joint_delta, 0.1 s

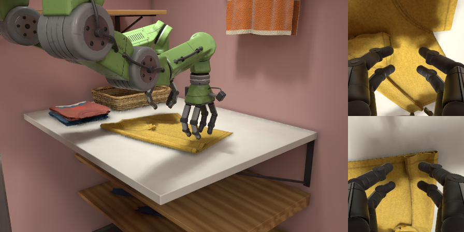R joints -14 -2 52 51 136 124 -35, 521 -91 852, 0 0 -100, -100 -9 0, 40, tips 19 -28 146, 18 28 147, -18 28 146, -18 -28 147. L joints -4 15 40 47 135 128 -71, 588 161 883, 0 -1 -100, 88 -48 0, 40, tips 18 28 147, 18 -28 146, -18 -27 147, -18 28 146. Torso joints 750. Base. Camera -242 -797 1193, 66 70 -27, 73 -68 -1

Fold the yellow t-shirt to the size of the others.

R501508494494502497501501t500499500i500500500m500500500r500500500 L500509492494504494504500t500500500i500499500m500500501r500501500 B507500500
